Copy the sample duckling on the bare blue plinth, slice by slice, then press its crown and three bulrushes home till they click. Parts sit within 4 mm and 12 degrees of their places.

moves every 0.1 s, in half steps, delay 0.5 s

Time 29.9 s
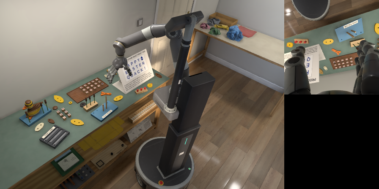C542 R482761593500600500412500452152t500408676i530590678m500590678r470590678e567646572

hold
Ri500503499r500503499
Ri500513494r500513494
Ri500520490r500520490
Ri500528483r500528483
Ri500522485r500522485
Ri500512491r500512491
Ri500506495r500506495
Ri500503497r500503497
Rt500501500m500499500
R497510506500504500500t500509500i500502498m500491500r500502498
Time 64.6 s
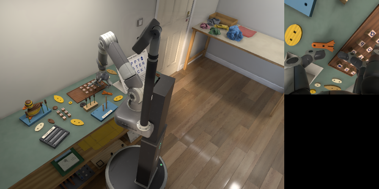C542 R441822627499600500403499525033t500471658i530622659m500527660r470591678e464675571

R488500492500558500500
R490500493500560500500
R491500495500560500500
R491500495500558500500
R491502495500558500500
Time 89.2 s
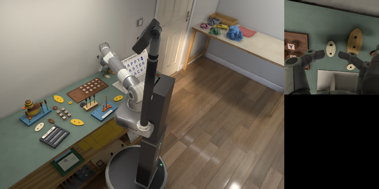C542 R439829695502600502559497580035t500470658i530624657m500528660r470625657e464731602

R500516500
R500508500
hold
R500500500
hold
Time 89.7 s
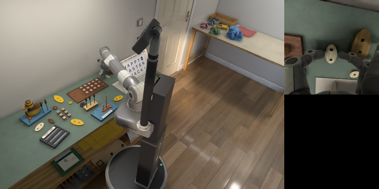C542 R440839694502600502559497580035t500470658i530624657m500528660r470625657e466737603

Rt500507500m500496500
Rm500495500
Rm500495500
Rt500500499m500499500
Ri500499501m500497499r500498501
Rt500501498i500495504m500495498r500493506
Ri500492506r500493506
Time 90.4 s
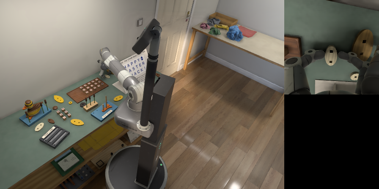C542 R440841694502600502559497580034t500470658i530624657m500527660r470625657e466739604

Rt500503499i500493506m500495498r500492506
Ri500492506r500492506
Ri500492506r500492506
Ri500493505r500492505
Ri500493505r500492505
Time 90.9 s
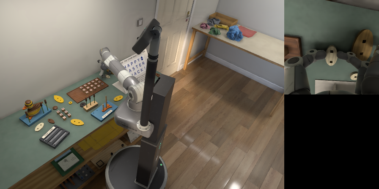C542 R440841694502600502559497580027t500474658i530623659m500524660r470622659e466739604

R499496499t500506497i500496503m500491496
R499490499i500499501m500490496
R498480496t500507497i500502498m500489495r500499501
R498470493t500508497i500504497m500488495e484472488
R494454489500504500500e478460482
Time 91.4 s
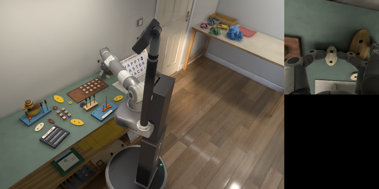C542 R440841694502600502559497580027t500474658i530611668m500524660r470610668e466739604

R491440480500508500500t500509496i500498501m500487494e474442475
R485426469500510500500i500497502m500486494r500499500
R479418455499514499500t500510495i500497502m500485493
R475416448499518499500i500496502m500484492r500498501
R475416445499520499500
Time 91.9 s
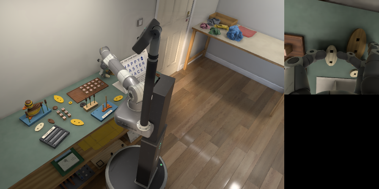C542 R440837694501600503560497580027t500474658i530610669m500524660r470606671e464735602

R475416443499520499500t500511495i500497502m500483492r500497502
R475414443499518499500t500512494i500495502m500482491r500496502
R476414441499520499500
R479416441497520497500t500513493i500496502m500480490r500497502
R479420438497520497500i500497502r500497501e484452438
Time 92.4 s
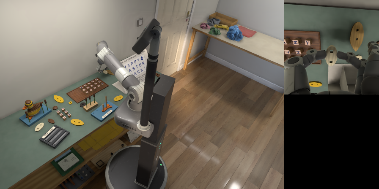C542 R435817684501600503569497573027t500474658i530608670m500524660r470605671e455714592

R477424434499524499500t500514493i500496502m500479489r500496502
R478436424499528499500
R481460413499530499500i500496502r500497501
R485484406497534497500
R490500403497536497500
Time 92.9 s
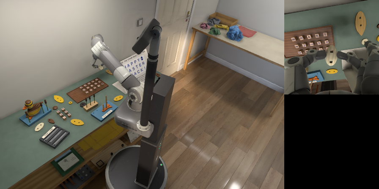C542 R428794668502600503581497558027t500474658i530601673m500524660r470601674e449695575

R496508402499536499500
R506512404499536499500
R515512403499536499500e494484417
R523512406499534499500e496486417
R530512407499534499500
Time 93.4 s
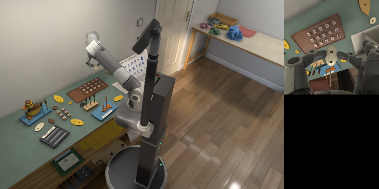C542 R423780646502600502594497534027t500474658i530596676m500524660r470595676e445682554

R539512407499536499500
R546514411499536499500
R550514412499534499500
R554514414499534499500
R559518418499532499500
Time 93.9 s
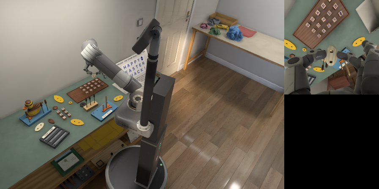C542 R426783620502600501600498500027t500474659i530595676m500524660r470595676e444676530

R559522424497530497500
R553526432497528497500
R545528444500522497500
R537526455500518497500
R529520467499514499500
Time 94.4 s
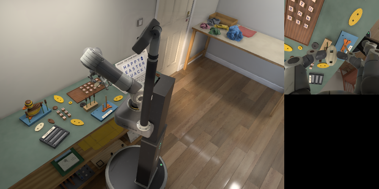C542 R438787595502600500594498467027t500474659i530595676m500524660r470595676e449672509

R519514477499508499500
R511508486500504500500
R506502494500502500500
hold
hold
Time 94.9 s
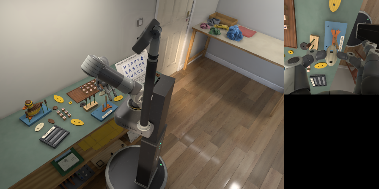C542 R452794577502600499583497445027t500474659i530595676m500524660r470595676e452672494

hold
R499504501501498499500
R497506503504498498500
R497508503
R500508500
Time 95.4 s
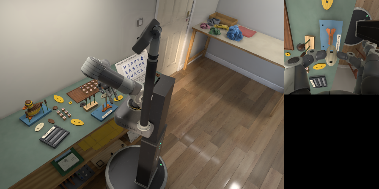C542 R455796574502600499581497441027t500474659i530595676m500524660r470595676e453673492

R501508501
R501510501
R499510499
R497508497
R499508499
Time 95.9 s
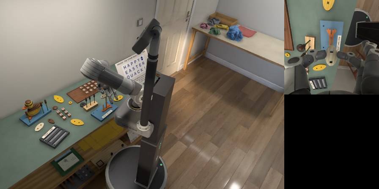C542 R455797574503600500581498442027t500474659i530595676m500524660r470595676e452674491

R500508500
R501508501
hold
hold
R501502501
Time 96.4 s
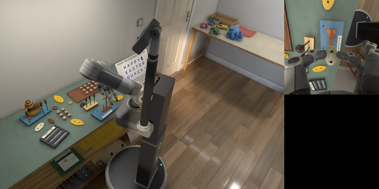C542 R454799574503600501581498442027t500474658i530595676m500524660r470595676e450676492

R501500501
R501490501
R501478501
R500470500
R499466499
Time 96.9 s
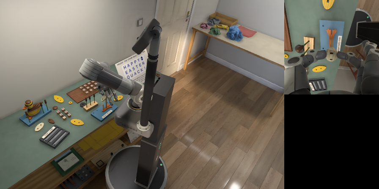C542 R454800574503600500581498442027t500474658i530595676m500524660r470595676e450676492

R494462492
R488462483
R479468472
R475476465
R484488476
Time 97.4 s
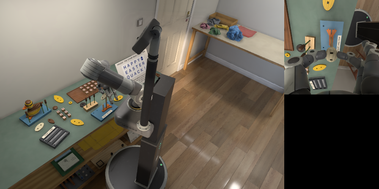C542 R455796574503600501581498442026t500474659i530595676m500524660r470595676e452674491

R496496493
R500500503500500500500
hold
R500500497500498500500
R498500496500486500500
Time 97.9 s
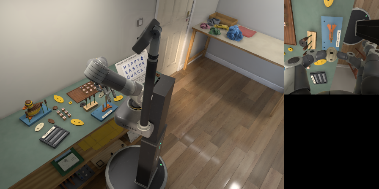C542 R451787569503600501581498442026t500474659i530595676m500524660r470595676e460672481

R497500494500474500500
R496500493500462500500
R494500489500452500500
R493500487500444500500
R493500487500442500500e539460523
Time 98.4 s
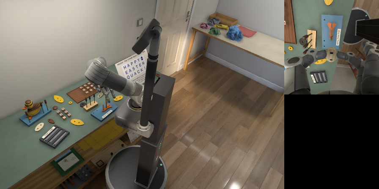C542 R450786568503600501581498442026t500474659i530595676m500524660r470595676e460672480

R494500486500440500500e543460527
R494500486500440500500
R493500485499440499500
R491502486499440499500
R493502487500440500500
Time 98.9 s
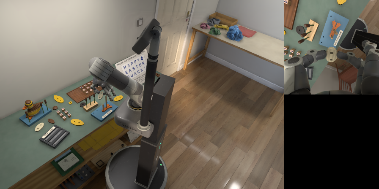C542 R448787565503600502597498478026t500474659i530595676m500524660r470595676e467666482

R494500486499440501500
R493500485499442501500
R493500487500442500500
R493500487500440500500
R493500485500440500500
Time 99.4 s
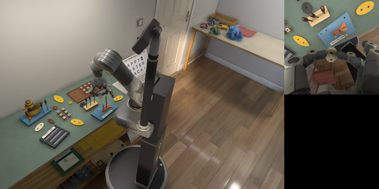C542 R446787561502600503593497535027t500474659i530595676m500524660r470595676e477656489

R494500486500440500500
R491500486499440499500
R491502486499442499500
R493504487500442500500
R494508486500440500500
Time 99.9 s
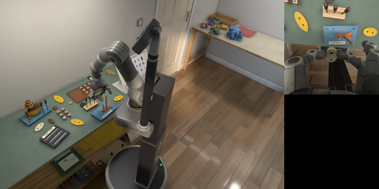C542 R444787558500600503558498581027t500474659i530595676m500524660r470595676e487649498

R493512487500440500500
R493514487500440500500
R493516487500440500500
R494516486500440500500
R493518487500442500500
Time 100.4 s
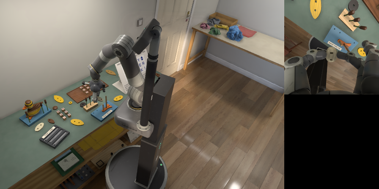C542 R442788554499600502504498600027t500474659i530595676m500524660r470595676e492645507

R491518486500440500500
R491518486500440500500t500514491m500479490
R493516487500440500500
R494516486500440500500
R494516486499440501500
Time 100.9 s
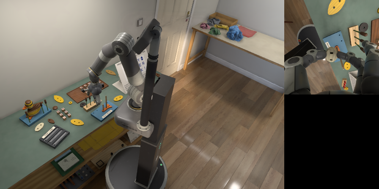C542 R440792550498600502448498585027t500474659i530595676m500524660r470595676e491645512

R493518487499440501500
R493518487501442501500
R493518487501440501500
R494516486500440500500
R493516487500440500500e480508506
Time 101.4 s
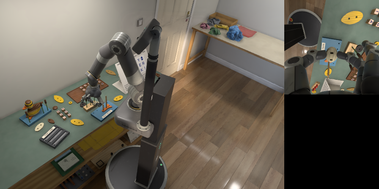C542 R438797546498600501410498543027t500475658i530595676m500524661r470595676e487646515

R493518487499440501500e480508506
R491518486499440501500e482508513
R493516487500440500500
R493516487500440500500
R491518486500440500500
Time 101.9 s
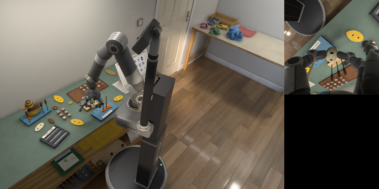C542 R436802542497600500401497486027t500475658i530595676m500524661r470595676e482648518

R491518486500440500500
R493518487499442501500
R494516486499442501500
R493516487500440500500
R491518486500440500500
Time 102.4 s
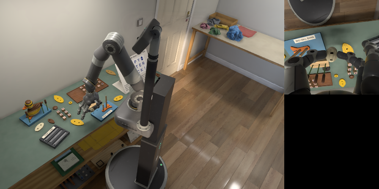C542 R433807538498600498426497433027t500475658i530595676m500524661r470595676e477650521

R491518486499440501500
R493516487499440501500
R494516486500440500500t500513493m500478489
R493518485500440500500e479514502
R491518486500442500500e479514502
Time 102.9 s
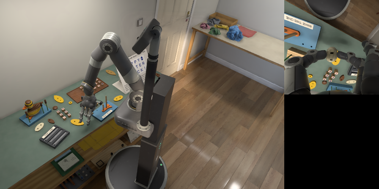C542 R431812535499600497474497403027t500475658i530595676m500524661r470595676e472653525

R493518487500442500500
R494516489499446501500
R494514489499452501500
R496510490501460501500
R496510493501468501500
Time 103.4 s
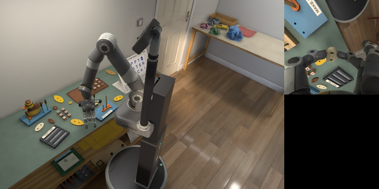C542 R429817531501600497533497406027t500475658i530595676m500524661r470595676e466656528

R497506494500478500500
R497506497500486500500
R499522499
R501538501500498500500
R507534510
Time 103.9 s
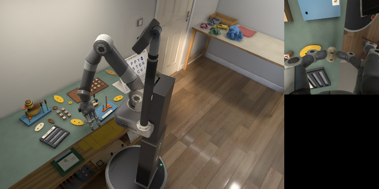C542 R427821528502600498573497432027t500475658i530595676m500524661r470595676e462660530

R513518518
R518512522
R516514521
R513516518
R510518515
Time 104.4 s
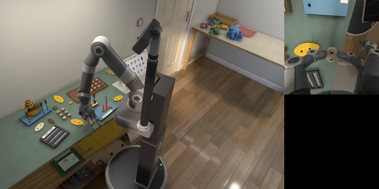C542 R427826527502600498581497442027t500475658i530595676m500524661r470595676e457663531

R510520512
R507520510
R506518508
R504518507
R503518506
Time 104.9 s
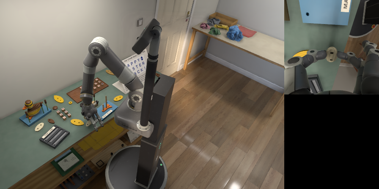C542 R430831532502600498581497442027t500475658i530595676m500524661r470595676e454666534

R502516504m500477488
R501514501
R501510501
R501508501
R500506500
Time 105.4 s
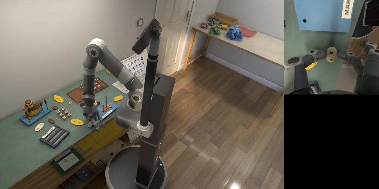C542 R433836535502600498581497442027t500475658i530595676m500524661r470595676e450670537

R500504500
hold
R500500500
hold
Rt500510495m500483491
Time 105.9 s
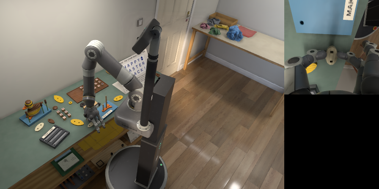C542 R433840535502600498581497442026t500475658i530595676m500524661r470595676e447673537

Rt500503499m500494498
Rt500499500m500501500
Rt500498500m500502500
Rt500496500m500504500
Rt500493500i500505497m500506500r500505498
Rt500495500i500517491r500517491
Ri500520489r500520489
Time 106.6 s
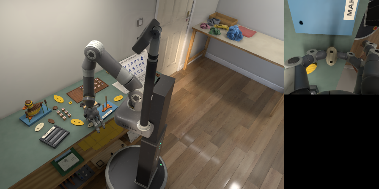C542 R433841535502600498581497442026t500474658i530595676m500524661r470595676e447674537

Ri500519488m500501499r500519488
Ri500511491r500514490
Ri500507494r500509492
Ri500505496r500506495
Ri500505496
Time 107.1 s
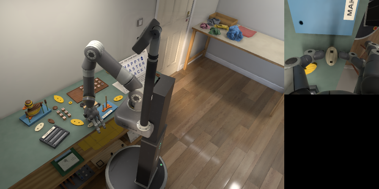C542 R433841535502600498581497442038t500469658i530606671m500530661r470605671e447674537

Ri500505496r500505496
Ri500504497r500502498
R500496500
R500480500r500501499
R500464500r500503497
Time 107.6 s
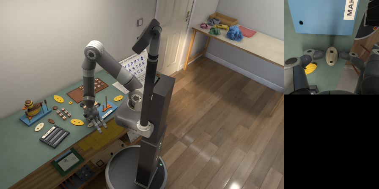C542 R433841535502600498581497442039t500468658i530620661m500530660r470622660e447674537

R500456500
R500458500
R500468500
R500480500
R500490500500498500500
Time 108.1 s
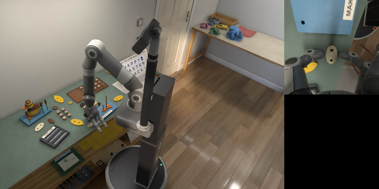C542 R433838535502600498581497442039t500468658i530624657m500530660r470622659e448672537

hold
hold
R499524499499500499500r500502498
R498548496t500502499i500499501m500497499r500501499
R499552499t500502500i500501500m500498500r500502498
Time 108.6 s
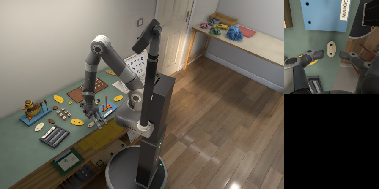C542 R433829535502600498581497442039t500468658i530624657m500530660r470623659e457664537

R501540499t500503499i500499501m500497499r500502498
R501526499t500505499i500494505m500494498r500499501
R500516500t500500501i500499500m500500501r500505496
R500508500i500504496
Rt500498501i500509492r500504496
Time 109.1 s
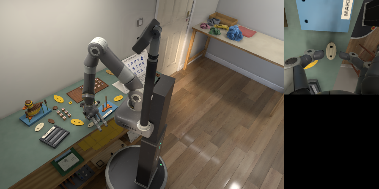C542 R433836535503600498582496443037t500469658i530624657m500529659r470622660e452668538

Rt500499500
Ri500505496m500501500r500502498
Rt500505500i500501499m500496500r500503497
Rt500506500m500495500
Rm500495500r500503497
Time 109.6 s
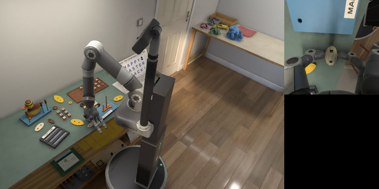C542 R433841535503600498582496443034t500470658i530619662m500527660r470623658e447674537

Rm500495500
Rt500499499i500499500m500497499r500503497
Rt500501498i500495504m500494497r500499500
Ri500493506m500495497r500496503
Rt500503498i500492506m500495498r500495504
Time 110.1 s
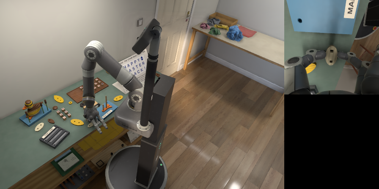C542 R433841535503600498582497443028t500474658i530624657m500525660r470621660e447674537

Ri500492506r500497502
Ri500492506r500499501
Ri500492505
Rt500505498i500492505m500493497
R501494501t500506497m500491496r500503498
R500486503t500507497i500498501m500490496
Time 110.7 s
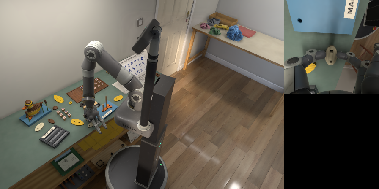C542 R433841535503600498582497443027t500473658i530618663m500523660r470613666e447674537

R499472504i500501500m500489496r500502498
R499462507t500508497m500488495e531468499
R498446514m500487494
R496434521t500509496i500499501m500486494
R494422536
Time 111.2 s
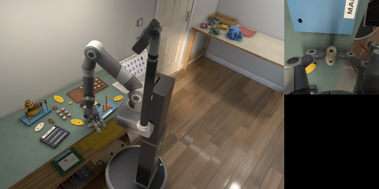C542 R433840535503600498582497443027t500473658i530606670m500523660r470612667e447674537

R493416545499502499500t500510495i500499500m500485493r500504497
R494416552t500511495m500484492e581456530
R497420558i500499500m500483492r500504497e577462524
R506428566t500512494i500496502m500482491r500503498e570468514
R513438570e561474508
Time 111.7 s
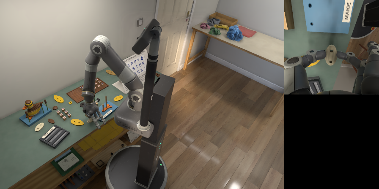C542 R432828538502600498582497443027t500473658i530607670m500523660r470609670e458664539

R521456559t500513494i500495503m500481490r500502498e547482506
R527474545e536488506
R528482535t500514493i500496502m500479489r500500499e533492512
R529482533e539492520
R532484530i500496502m500478488r500503498e542494523
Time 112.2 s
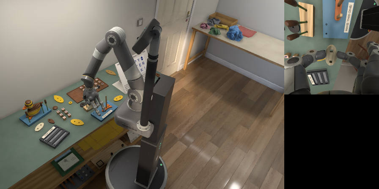C542 R432806553502600498581497442027t500473658i530605671m500523661r470609670e480652544

R536490526500502500500e542496520
R539492523e541496517
R540492522i500498501e541496517
R543496522e540498519
R543502519e536500517
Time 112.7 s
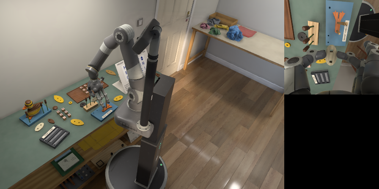C542 R439797565503600497581496442027t500473659i530599674m500523661r470604673e491648547

R533504515e527502512
R520502508e517502508
R509500503e507500504
hold
hold
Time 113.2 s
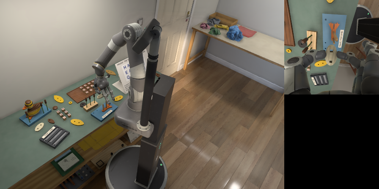C542 R450795572502600497581497441027t500473659i530596676m500523660r470605672e503647552

R501502501501500499500
R501508501504500498500
R499512501506498497500
R499512501
R500512500501500499500
